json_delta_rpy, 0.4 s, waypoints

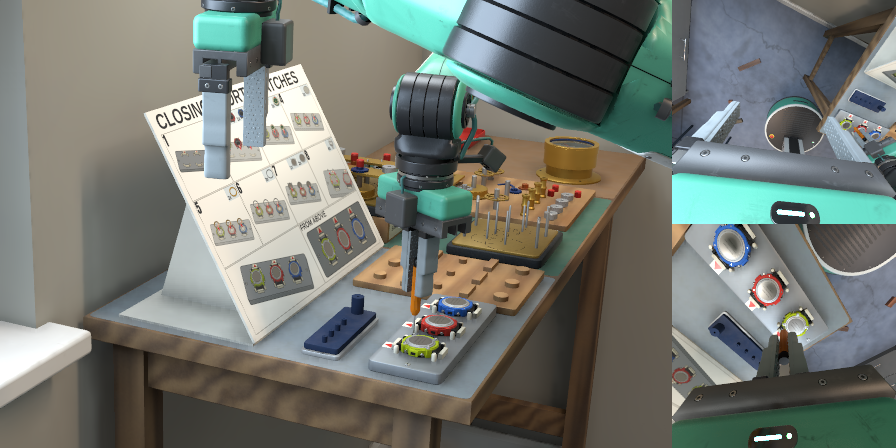R 490 -71 92, 1 0 -100, -76 64 0, 11. L 629 217 308, 0 0 -100, 0 -100 0, 110. Base. Camera 373 1141 545, 17 -94 -30, -98 -19 4

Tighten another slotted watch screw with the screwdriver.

{"right": {"position": {"x": -0.2, "y": 0.0, "z": 3.2}, "rotation": {"roll": -0.1, "pitch": 0.0, "yaw": 19.1}, "grip": 0.00}, "left": {"position": {"x": 0.4, "y": 0.0, "z": 0.5}}, "base": {"forward": 0.0, "left": 0.1, "turn_left": 0.0}}
